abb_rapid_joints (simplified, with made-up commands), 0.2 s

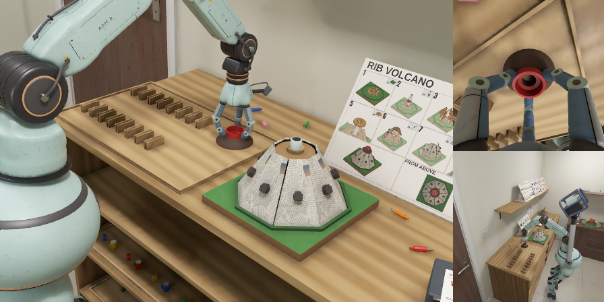R joints 0 47 83 0 43 149, 563 1 841, -1 0 -100, -85 -52 1, 51, tips 0 -32 147, 29 17 147, -29 17 147. Torso joints 287. Base. Camera -461 -985 1567, 62 62 -49, 71 -70 3
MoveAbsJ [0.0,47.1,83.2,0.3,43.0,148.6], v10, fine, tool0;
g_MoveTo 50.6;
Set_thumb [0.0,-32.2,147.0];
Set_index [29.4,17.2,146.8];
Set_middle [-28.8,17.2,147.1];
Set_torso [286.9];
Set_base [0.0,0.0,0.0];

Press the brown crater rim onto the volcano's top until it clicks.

MoveAbsJ [0.0,45.6,83.5,0.2,44.2,148.6], v80, fine, tool0;
g_MoveTo 32.7;
Set_thumb [0.0,2.7,128.0];
Set_index [-11.6,-6.8,118.8];
Set_middle [12.2,-7.8,118.1];
Set_base [0.0,0.1,0.0];
